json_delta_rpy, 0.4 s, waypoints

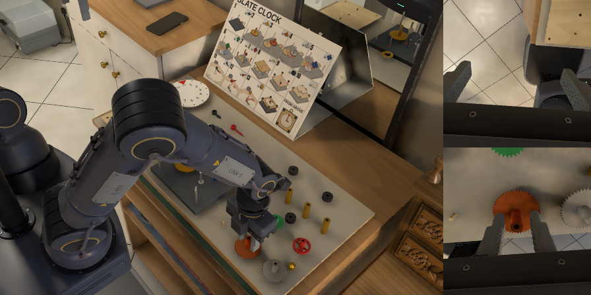R 362 -376 50, 0 -1 -100, 1 -100 1, 30. L 364 340 338, 0 0 -100, 0 -100 0, 110. Base. Camera -46 -748 914, 46 53 -71, 76 -65 1

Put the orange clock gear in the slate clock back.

{"right": {"position": {"x": -0.1, "y": 0.0, "z": 0.1}, "grip": 0.00}, "left": {"position": {"x": 0.3, "y": 0.0, "z": -0.1}}, "base": {"forward": 0.1, "left": 0.3, "turn_left": 0.0}}
